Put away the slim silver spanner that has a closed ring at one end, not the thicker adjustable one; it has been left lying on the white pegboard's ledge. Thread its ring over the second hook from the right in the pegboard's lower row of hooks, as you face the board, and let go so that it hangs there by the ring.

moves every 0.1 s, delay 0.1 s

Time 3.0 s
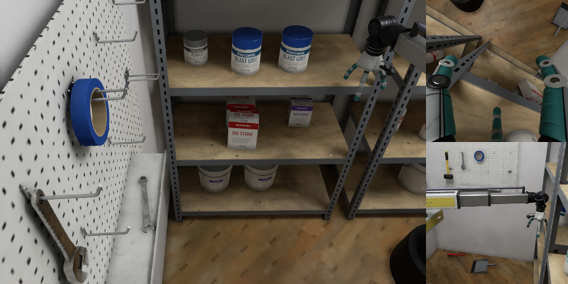C544 R649704538500600500400500498142t500418647i571541647m429541647e657642515

hold
R500497500
R500491500e500491500
R500482500e500484500
R500475500e500478500
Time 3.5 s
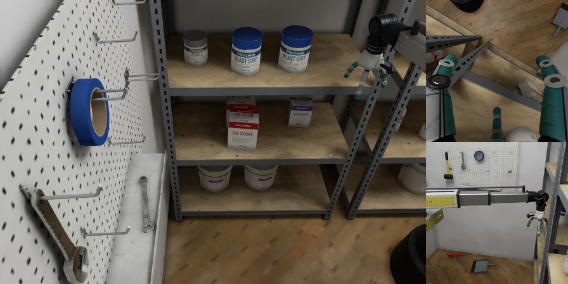C544 R649701538500600500400500498142t500418647i571541647m429541647e657640515

R500471500e500477500
R500470500e500477500
R500471500e500478500
R500472500e500478500
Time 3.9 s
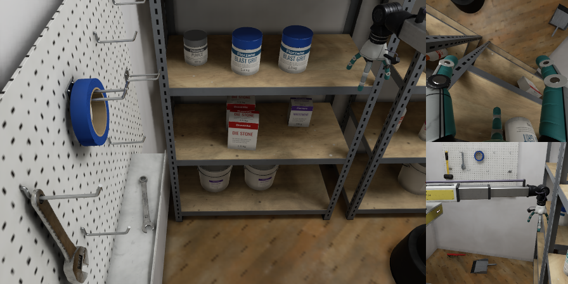C544 R649691538500600500400500498142t500418647i571541647m429541647e657631515

R500477500e500478500
R500486500e500486500
hold
hold
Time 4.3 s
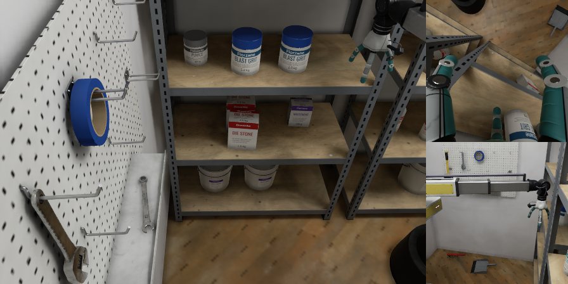C544 R649683538500600500400500498142t500418647i571541647m429541647e657622515

hold
hold
R493500494503499501500t500501500i499500500m501500500
R484500487507498503500t500504500i496498500m504498500
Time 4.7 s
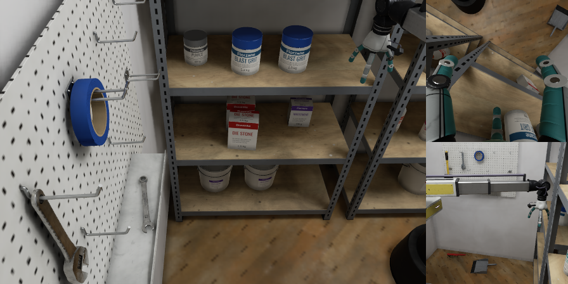C544 R649684538500600500400500498142t500418647i571541647m429541647e657622515

R474498480509499504500t500508500i494496500m506496500
R467497476510499504500t500510500i492495500m508495500
R459497473509500505500t500510500i492495500m508495500
R455497470508501505500t500508500i491495500m509495500
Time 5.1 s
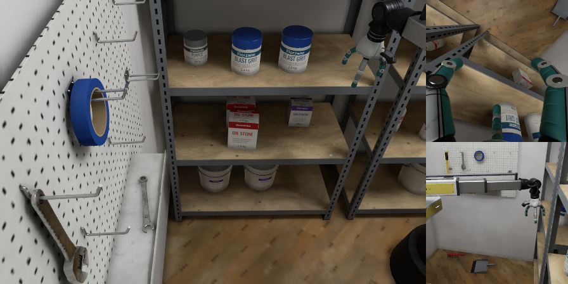C544 R637683530495599513400495495128t500428647i562536647m438536647e651622501

R453497470506502506500t500506500i491495500m509495500
R453497469504503506500t500505500i491495500m509495500
R453498469503504506500t500506500i491495500m509495500
R454498469502504505500t500507500i491495500m509495500
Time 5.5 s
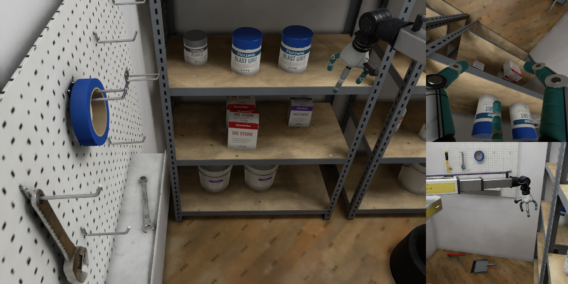C544 R617682517488597522401488498105t500437647i551530647m449530647e638622484

R454498468501504505500t500507500i491495500m509495500
R455497467500505506500t500508500i490494500m510494500
R455497466500505506500t500508500i490494500m510494500
R456498466499505506500t500508500i490494500m510494500
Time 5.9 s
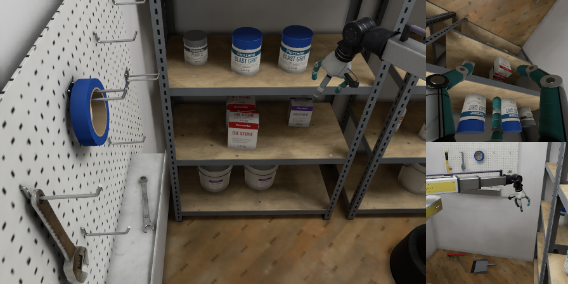C544 R597681503482595524402480505081t500447647i540523647m460523647e624622470

R456499465499506506500t500508500i490494500m510494500
R457499464498506506500t500509500i490494500m510494500
R458498463497506506500t500510499i490494499m510494499
R459498463497507506500t500510499i490494499m510494499
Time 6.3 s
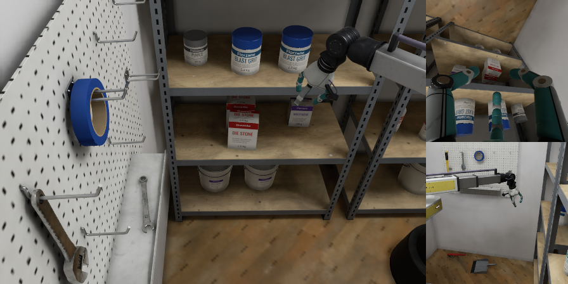C544 R578680488476594524405472514055t500458647i528516647m472516647e611622456

R460498462497507506500t500510500i490494500m510494500
R460498461496507506500t500511500i490495500m510495500
R461498460496507506500t500511500i496498500m504498500
R461498460496507506500t500511500i496498500m504498500
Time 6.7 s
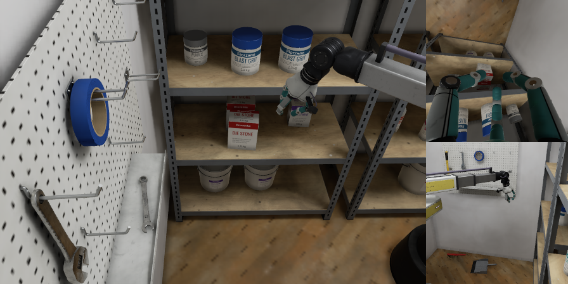C544 R561679471471593523410465526029t500471647i516510647m484510647e599622443

R462499459495507506500t500511500
R463499459494507506500t500503498i493496497m507496497
R464498458494507506500t500512494i482489489m518489489
R464497457494508506500t500502500i501500500m499500500
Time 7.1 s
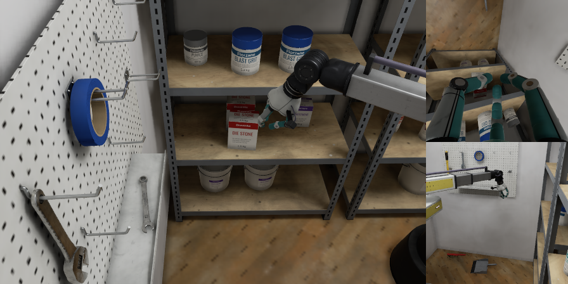C544 R544679454466592520416460538013t500482645i511506645m489506645e587622430

R465497456494508505500t500504499i496498498m504498498
R465497457493508505500t500510496i487494492m513494492
R466497457493508506500t500498502i506504503m494504503
R466498456493508506500
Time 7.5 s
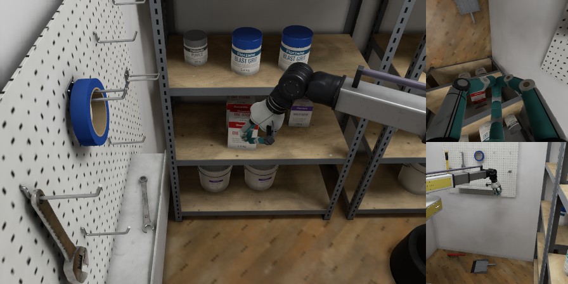C544 R529678435461591516425458551000t500490643i506502642m494502642e576622416

R467497456493507506500
R466497456492507506500
R466496456491507506500
R466496456491507505500
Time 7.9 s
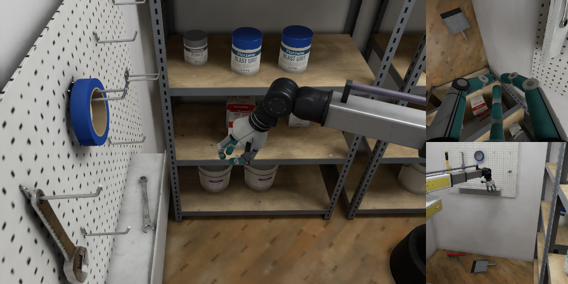C544 R514677416454588511435459564016t500484646i514508646m486508646e567622402

R465496457492506505500
R464495458492505505500
R463495460493504505500
R460496462494502504500
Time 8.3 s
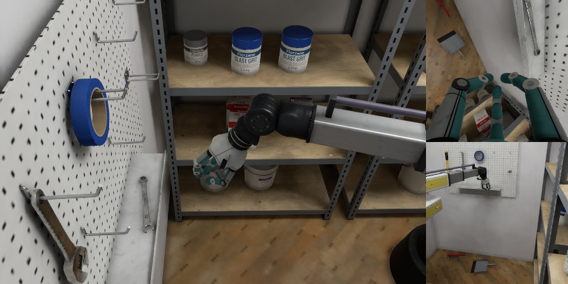C544 R499675397449586505444462574016t500484646i514508647m486508646e556622389

R457497465495499502500
R455498470496498501500
R456501477498497499500
R459503485499497498500
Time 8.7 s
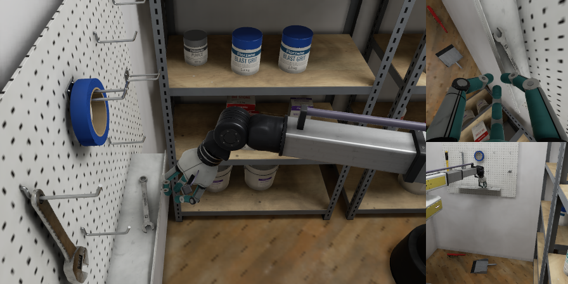C544 R480674383447585499444466576016t500484646i514508647m486508646e540622379

R466504491499498496500
R474504495499499496500
R482503498500499496500
R488503499
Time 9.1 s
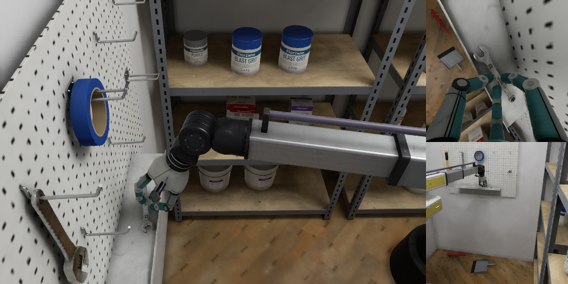C544 R467676379452588497441470575016t500484646i514508647m486508646e522622377

R494502500500500499500
R499500500500500499500
hold
hold
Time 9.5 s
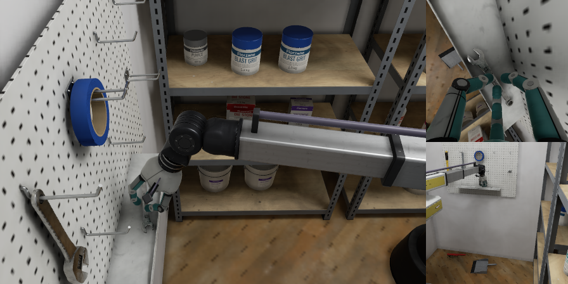C544 R465677379454589497440471574016t500484646i514508647m486508646e518622377

R501503501501500497500
R502506501502501493500
R501508501503501490500
R501508501504501489500
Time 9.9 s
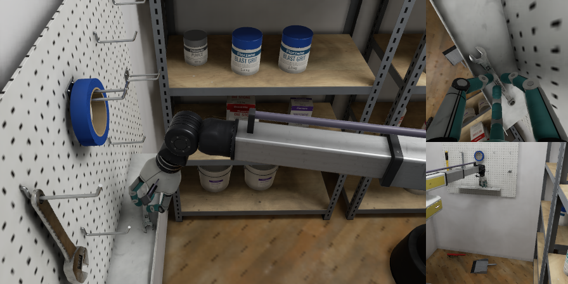C544 R466678380460591499438473574016t500484646i514508647m486508646e516622376

R501507501503501490500
R500506500502501491500
R499505500502501492500
R499504501502500493500
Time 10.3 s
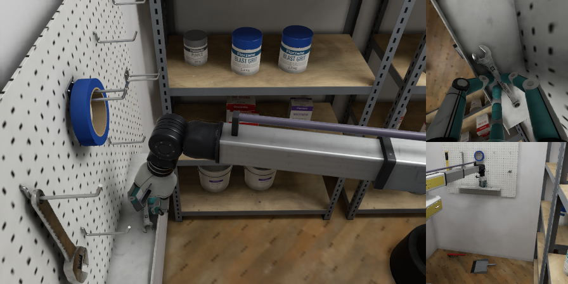C544 R466681380473596503436479574015t500486645i514508647m486508646e508622374

R499503502501500495500t500496502
R498503502500500497500t500495503
R498503502500500498500t500494504m499499501
Rt500494503i499499499
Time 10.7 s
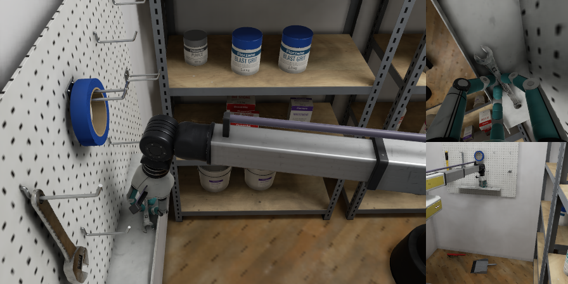C544 R466682379479598505435483574013t500488644i514508647m487509646e503622373

Rt500499501i494496497m504496498
Rt500502499i490494495m508493496
Rt500504498i488493494m510492494
R498502501500500500500t500504499i487493494m511492495
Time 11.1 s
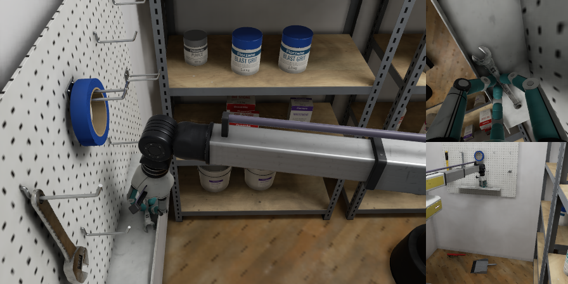C544 R466682380480598505435483574010t500490643i513506645m489508645e503622373

Rt500505498i485493493m512492494
R499501501t500505498i485492492m511495494
Ri484492492
Rt500505498
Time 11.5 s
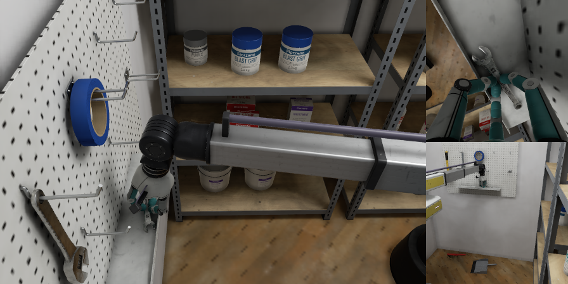C544 R467682380479598505435483574006t500491643i513507645m492502644e503622373

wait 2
R498500501
R498496501e498494500
R498492501e498491500
R500493501t500502499i488493494m506499496
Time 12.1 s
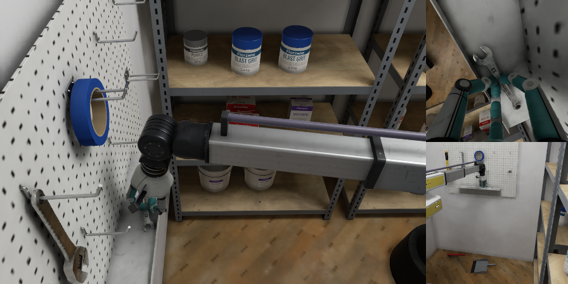C544 R466681380480598505435483574005t500492643i512507646m492502643e503621373

Rt500500499i490494494m504500497
hold
Rt500501500
hold
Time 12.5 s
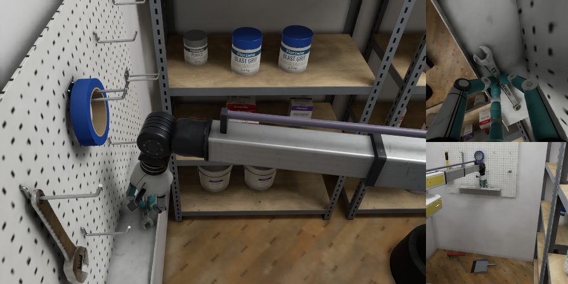C544 R466680380480598505435483574005t500491642i512507646m492502643e503620373

hold
R500498500500501503500
R500496500499501507500
R503493500499501511500
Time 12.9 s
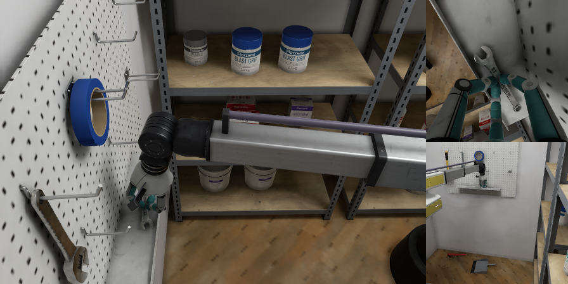C544 R466680380477597505436481574005t500491643i512508646m492502643e504620373

R506490500499500514500
R512486500499498517500
R518483500500496519500t500502499i489493493m506499497
R523481500501494519500t500503498i488492492m508498496
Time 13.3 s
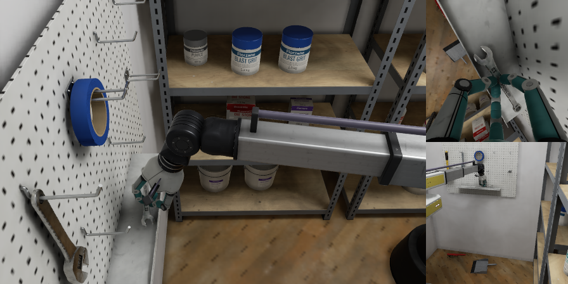C544 R468675380456590503440469574005t500492643i512508646m492502643e517620374

R525479499502493518500t500504498i486491491m509497495
R525478499503491518500
R526478500504490517500
R525478501505489516500
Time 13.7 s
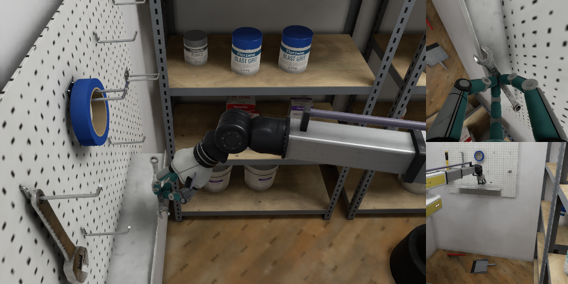C544 R478666380434575499443451566004t500492642i512508646m492502643e540620375

R523477500505489516500
R521477499506489515500
R520477500506488515500
R517477500506488514500
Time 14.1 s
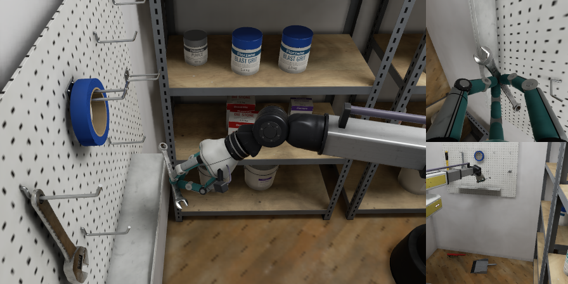C544 R487656379420559492446434552004t500492642i512508646m492502643e559620378

R514477500507488514500
R511478500508487514500
R508478500508487513500
R503479499508487513500
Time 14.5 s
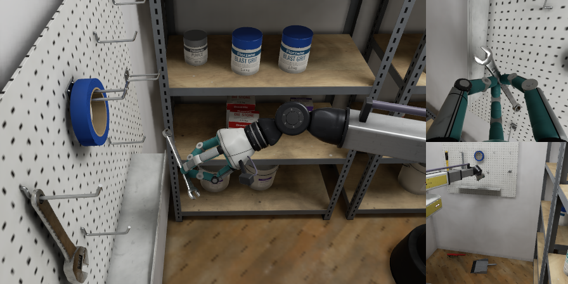C544 R493647379412544482453419535004t500492642i512508646m492502643e570620383

R499479499508487513500
R494481499507488512500
R489484500507490510500
R486489500505492508500
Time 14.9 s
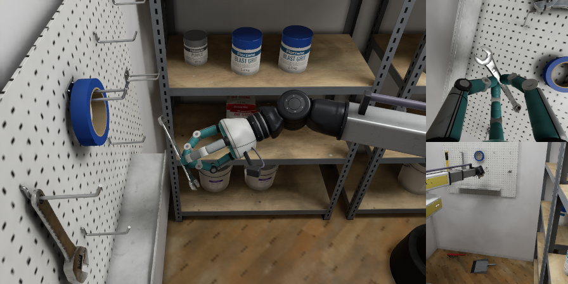C544 R491638378410530470463409518004t500492642i512508646m492502643e571620388

R484493499504494505500
R487496499502497503500
R490498499
R495499500
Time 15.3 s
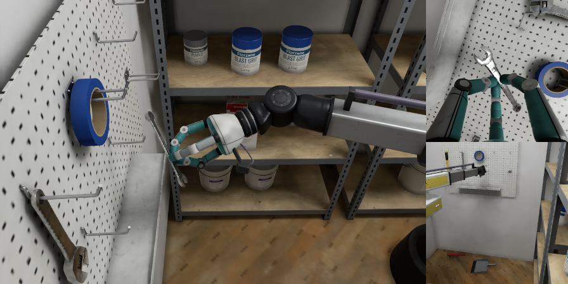C544 R485636378410526465469406511004t500492642i512507646m492502643e565620392

hold
hold
hold
R501503500e500504501
R500510500e500511501
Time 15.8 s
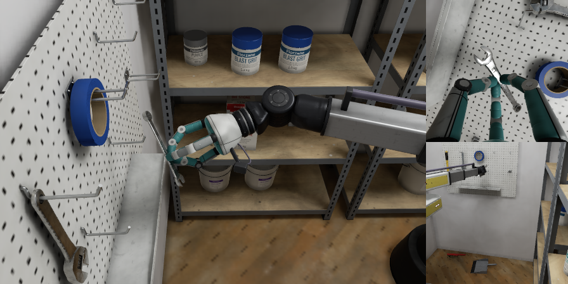C544 R485636378410526465469406511004t500492642i512507646m492502643e563620392

R500518500e499518501
R500521500e500521501
R500518500e500518501
R501510500e500510501
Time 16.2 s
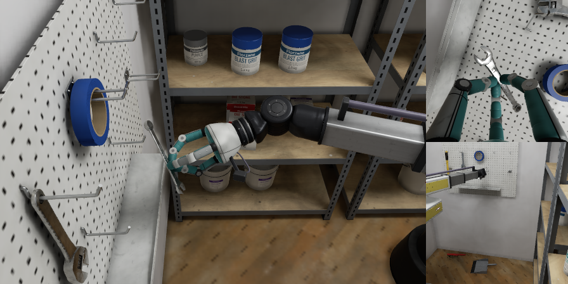C544 R485643378410526465469406511004t500492642i512507646m492502643e563626392

hold
hold
R500499500
hold
R500499500500499500500
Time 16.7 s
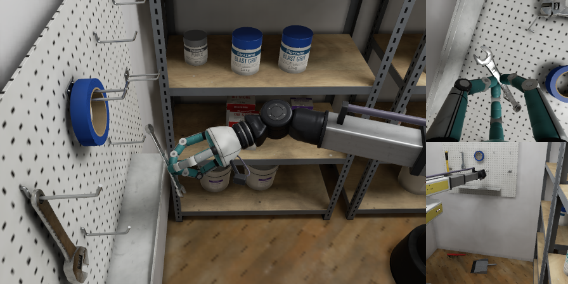C544 R485645378410526465469406511004t500492642i512507646m492502643e564629392

R499501500500497499500
R498503501500495498500
R498504501500496497500
R499504500500498497500
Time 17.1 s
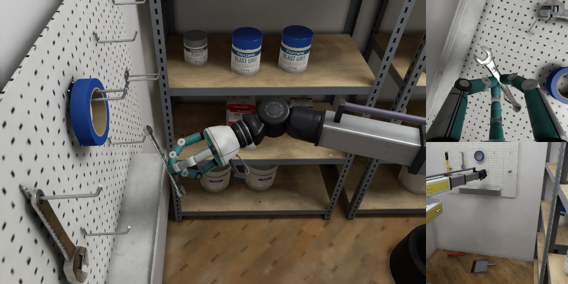C544 R484645378412527462467406510004t500492642i512507646m492502643e562629394

R499504499500499497500
R499504499500500497500
R499504500500500497500
R499504500500500497500
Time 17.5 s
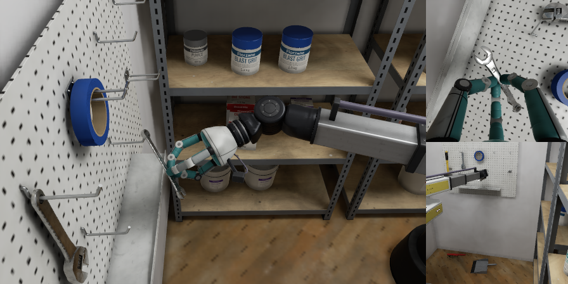C544 R484647378413530460463407510004t500492642i512507646m492502643e560629395

R499504500500500497500
R499504500500500497500
R499504500500500497500
R498504500501500497500
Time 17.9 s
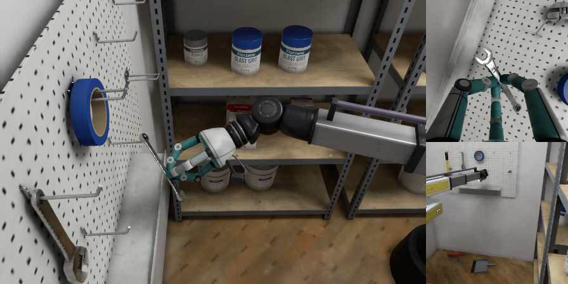C544 R483649378415534460460409510004t500492642i512507646m492502643e559629395

R498504501502499498500
R499503502503498499500
R500504505505496500500
R500504508507494501500
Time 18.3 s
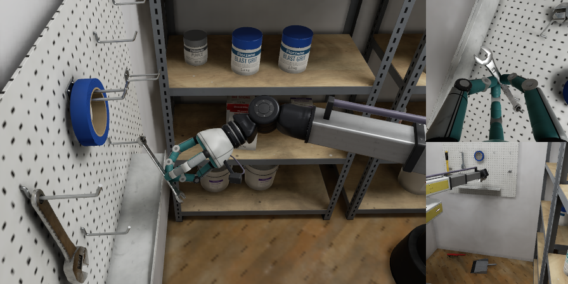C544 R482651378416537460457410507004t500492642i512507646m492502643e557628395

R500504511509492503500
R500505513511490504500
R499506514513490504500
R498505514513490504500
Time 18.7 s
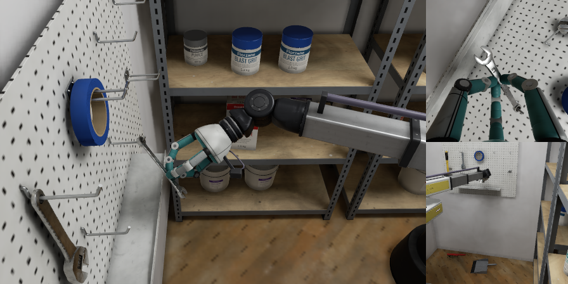C544 R482653382420540455460409490004t500492642i512507646m492502643e555629401

R497504513513490505500
R496504514513490505500
R494504514513491505500
R492502513512492505500
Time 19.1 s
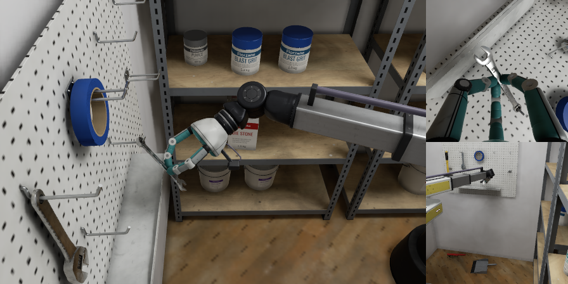C544 R481655388424543452470410468004t500492642i512507646m492502643e551629408

R491502510511493505500
R490502509509495505500
R490501507508496504500
R491501506506496504500
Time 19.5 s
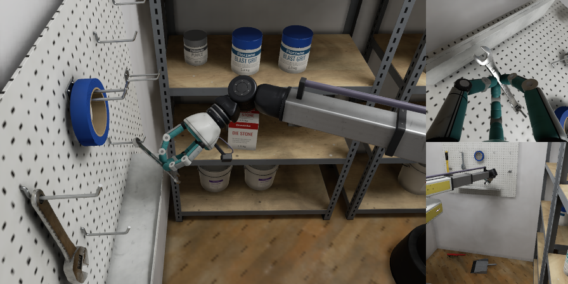C544 R477657393426546451480415451004t500492642i512507646m492502643e546628413

R491503503504497501500
R492505500502499498500
R492505498501500496500
R491505497500500496500
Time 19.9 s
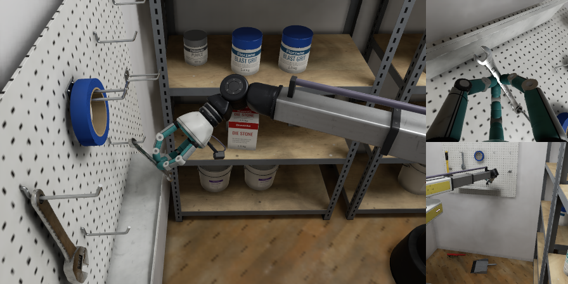C544 R473658394427547451484418445004t500492642i512508646m493502642e541629415

R489505497500500497500
R489505497500500497500
R489504497
R489503497500500498500
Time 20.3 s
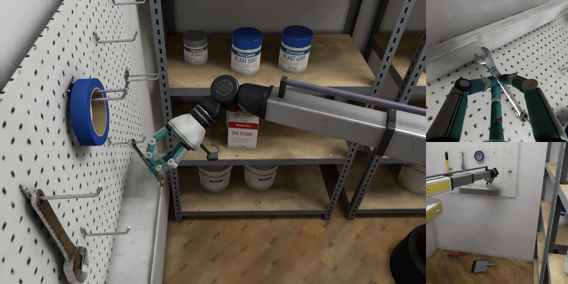C544 R469660393429551451480419444003t500491643i512508646m494502641e536628414

R490502498
R492501498t500504498i491495494
R495500499500500499500
R498500499
